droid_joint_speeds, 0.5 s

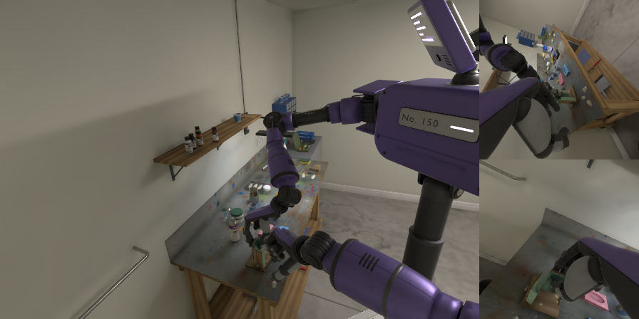R joints 79 45 -119 113 -150 81 -34, 693 -370 106, 17 13 -98, 62 -79 0, 18, tips 26 61 217, 41 104 219, 11 107 219, -18 74 98, -39 73 89. L joints 66 24 -87 93 -98 37 110, 715 -104 209, 50 -29 -82, 50 87 0, 35, tips 27 -40 206, 27 -124 208, 11 -76 130, -17 -70 116, -38 -68 104. Torso joints 787. Camera 1010 557 1015, -26 -88 -40, -94 32 -9

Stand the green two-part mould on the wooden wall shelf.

[0.12, 0.05, 0.01, 0.10, 0.09, 0.05, -0.04, 0.98, 0.000, 0.000, 0.000, 0.000, 0.000, 0.000, 0.000, 0.000, 0.000, 0.000, 0.000, 0.000, 0.000, 0.000, 0.000, 0.00, 0.00, 0.00, 0.00, 0.00, 0.00, 0.00, 0.79, 0.000, 0.000, 0.000, 0.000, 0.000, 0.000, 0.000, 0.000, 0.000, 0.000, 0.000, 0.000, 0.000, 0.000, 0.000, 0.000]
